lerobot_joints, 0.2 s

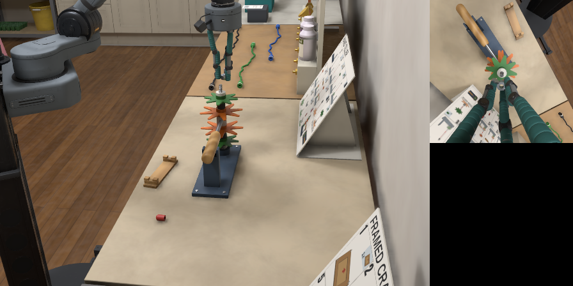R joints -29 62 37 75 -24 82 -124, 556 -155 261, -1 0 -100, -92 38 1, 21. Torso joints 823. Base. Camera 43 -1511 792, 29 84 -46, 94 -35 -4
{"j1.pos": -29.4, "j2.pos": 62.1, "j3.pos": 36.7, "j4.pos": 74.8, "j5.pos": -23.6, "j6.pos": 81.6, "j7.pos": -123.5, "grip.pos": 16, "t1.pos": 822.7, "forward.pos": 0.0, "left.pos": 0.0, "turn_left.pos": 0.0}

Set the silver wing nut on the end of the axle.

{"j1.pos": -30.0, "j2.pos": 63.8, "j3.pos": 36.1, "j4.pos": 76.5, "j5.pos": -23.0, "j6.pos": 80.0, "j7.pos": -124.0, "grip.pos": 10, "t1.pos": 822.7, "forward.pos": 0.0, "left.pos": 0.0, "turn_left.pos": 0.0}
